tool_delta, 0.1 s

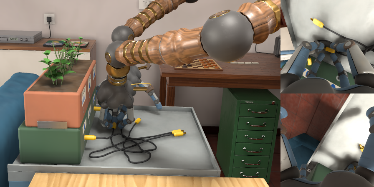R -43 484 1397, 4 98 17, -23 18 -96, 195, tips 0 -136 159, 137 0 162, 0 138 162, -139 0 162. L -71 481 1226, -5 91 40, 79 29 -55, 35, tips 0 27 179, 27 0 179, 0 -27 179, -28 0 179. Camera 510, 1 30 96, 100 -3 0

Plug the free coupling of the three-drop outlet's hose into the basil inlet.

R499500498500500500500t500500500i501500499m501502499r500500500 L500499502500500501499t500500500i501500500m500500501r500500500
